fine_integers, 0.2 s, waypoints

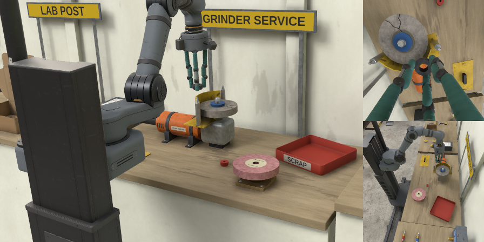R 598 14 253, 1 0 -100, -87 -50 -1, 38. Camera -928 -972 753, 77 54 -33, 55 -83 -6
59836,1409,25336,-27143,15755,-152,3756

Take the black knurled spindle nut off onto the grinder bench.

56750,4619,25193,-25778,17907,-16,3208
